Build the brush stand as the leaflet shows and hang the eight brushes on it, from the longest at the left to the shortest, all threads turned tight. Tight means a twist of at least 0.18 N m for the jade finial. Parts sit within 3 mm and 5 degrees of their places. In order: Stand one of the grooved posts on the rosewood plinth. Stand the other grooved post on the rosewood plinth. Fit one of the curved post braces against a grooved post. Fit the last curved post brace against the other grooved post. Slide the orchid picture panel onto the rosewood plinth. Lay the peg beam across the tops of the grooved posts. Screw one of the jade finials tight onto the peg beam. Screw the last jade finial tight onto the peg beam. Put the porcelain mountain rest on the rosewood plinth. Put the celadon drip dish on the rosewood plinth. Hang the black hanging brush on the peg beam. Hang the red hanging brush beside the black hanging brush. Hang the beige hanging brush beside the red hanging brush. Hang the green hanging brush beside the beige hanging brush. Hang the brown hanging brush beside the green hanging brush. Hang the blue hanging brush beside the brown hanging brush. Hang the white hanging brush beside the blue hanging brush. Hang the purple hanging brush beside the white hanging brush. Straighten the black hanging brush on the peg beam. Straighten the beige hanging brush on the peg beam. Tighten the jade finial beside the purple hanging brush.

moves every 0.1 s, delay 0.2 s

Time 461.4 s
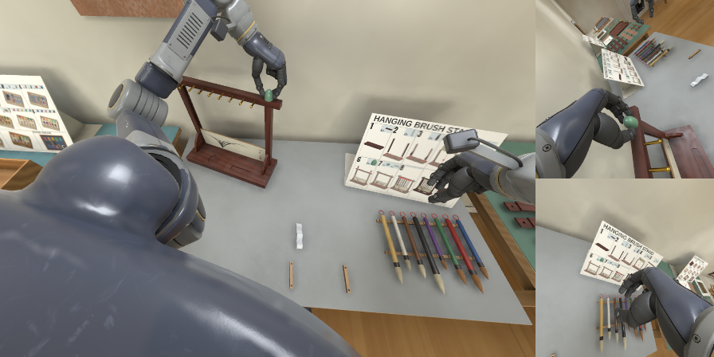C558 R591587295499600500556501583028t515525625i524568626m506568626r490540566l478539560e626563218 L504580375500600499401501517019t517473624i524435626m505442625r490457556l478458551e429567339 E534557

L499499498500478501500t499501500r500501503l500501503
L499499499500472500500m501496501r500502506l501502505e482499489
L499499499501473500500t499495500i499505500m501503501r500501507l501501506
L500499499501484500500i499506500r500501506l501501505
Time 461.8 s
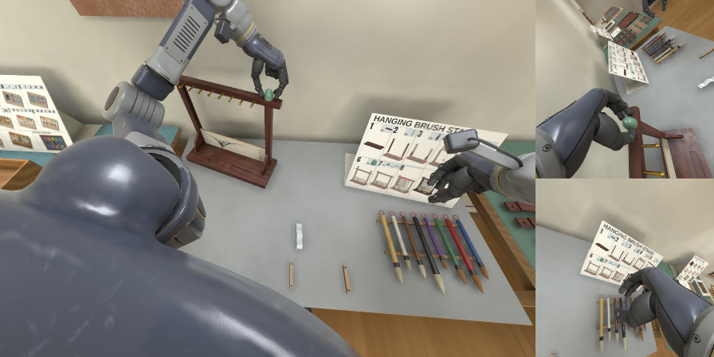C558 R591587295499600499556501583028t515525625i524568626m506568626r490540566l478539560e626563218 L504580374500600499400500501028t516476624i524432626m505434625r490458559l478460554e426568337 E534557

L500499499500495500500t499495500i500506500m500505500
Lt500501500i500506500m500506500
Lt500501500i500501500m500506500
Lt500493499i499504499m500503499
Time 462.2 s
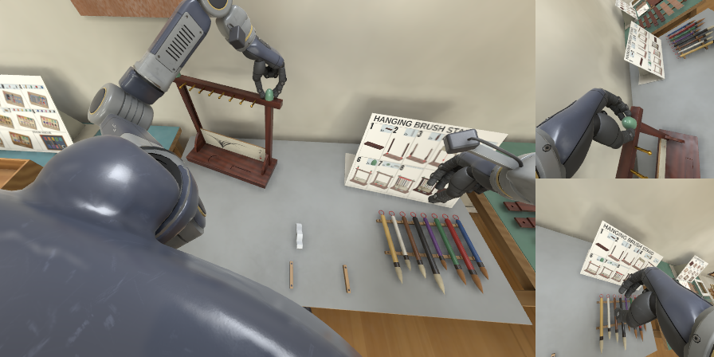C558 R591587295499600500556501583028t515525625i524568626m506568626r490540566l478539560e626563218 L504580375500600500403500475021t515472624i524436626m506437626r490460566l479461559e422567335 E534557

Lt501478494i498509497m500506496r500500498l500500498
Lt502473491i498512496m499509495r500500497
Li498513495m499510494r500500497l501500497
L500499499500502500500i498514495m499512495r500500497
